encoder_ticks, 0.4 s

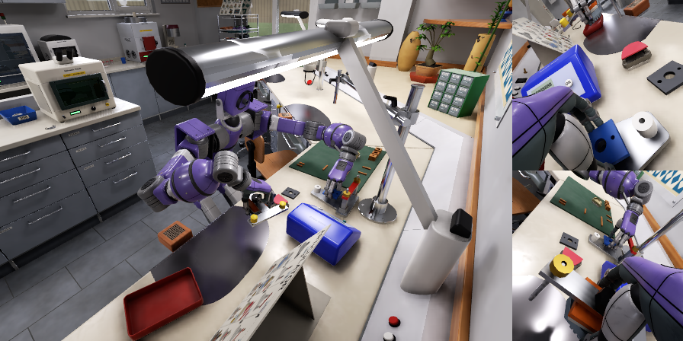R joints 110 67 -47 99 110 -90 -37, 486 -276 133, 4 -3 -100, 32 95 -1, 59, tips 15 10 124, 23 83 126, 6 86 126, -10 43 56. L joints 115 27 -64 66 103 -83 -51, 606 68 50, 0 0 -100, -3 100 0, 52, tips 15 -13 124, 24 -80 125, 6 -80 125, -10 -43 58. Torso joints 311. Base. Camera 889 -763 690, -54 64 -54, 78 63 -2
3298,2815,1508,3179,3304,1028,1628,59,15,10,124,23,83,126,6,86,126,-10,43,56,3360,2356,1318,2804,3216,1103,1472,52,15,-13,124,24,-80,125,6,-80,125,-10,-43,58,311,0,0,2048

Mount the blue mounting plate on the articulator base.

3300,2814,1508,3178,3304,1026,1630,44,19,48,115,20,62,122,8,68,123,-10,43,56,3357,2357,1313,2808,3208,1108,1486,38,14,-20,124,23,-78,125,6,-77,125,-10,-43,58,311,0,0,2048
